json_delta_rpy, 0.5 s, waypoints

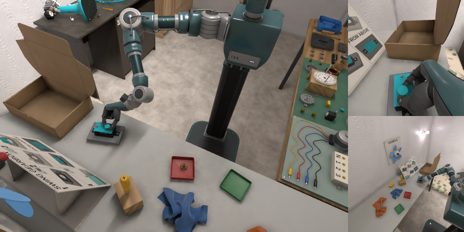R 527 -461 854, 64 -12 -76, -19 -98 0, 10, tips 15 27 124, 15 60 126, 7 45 63, -10 42 56, -22 42 51. Base. Camera 1000 -4 1645, -62 -20 -76, -36 93 5

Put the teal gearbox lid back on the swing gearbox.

{"arm": {"position": {"x": -0.4, "y": -0.3, "z": -4.1}, "grip": 0.00, "thumb": {"thumb_x": 1.0, "thumb_y": 14.6, "thumb_z": -4.3}, "index": {"index_x": 2.1, "index_y": -15.0, "index_z": -5.3}, "middle": {"middle_x": 0.0, "middle_y": 0.1, "middle_z": 0.1}, "ring": {"ring_x": -0.1, "ring_y": 0.2, "ring_z": -0.1}, "little": {"little_x": 0.4, "little_y": 0.0, "little_z": -0.1}}}
